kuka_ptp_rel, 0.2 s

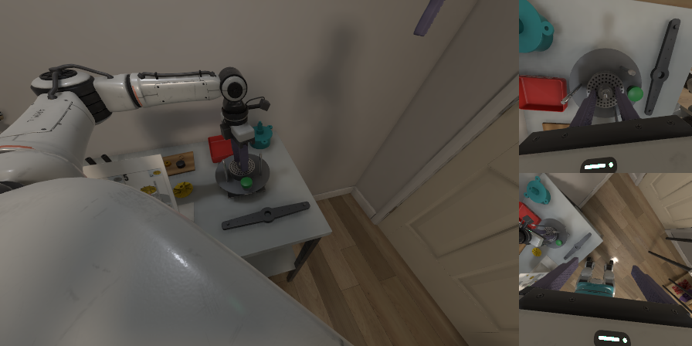R joints 147 -3 -125 45 153 -110 42, 439 -31 1335, 0 0 -100, 0 -100 0, 128. L joints 88 65 -91 103 88 -87 13, 448 343 941, 0 0 -100, -43 -90 0, 44. Torso joints 396. Base. Head 35 48. Camera 135 45 1363, 55 38 -74, 57 -82 0

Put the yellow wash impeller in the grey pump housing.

L: PTP_REL {A1 1.74, A2 0.46, A3 1.40, A4 0.32, A5 1.40, A6 -2.72, A7 -0.18}
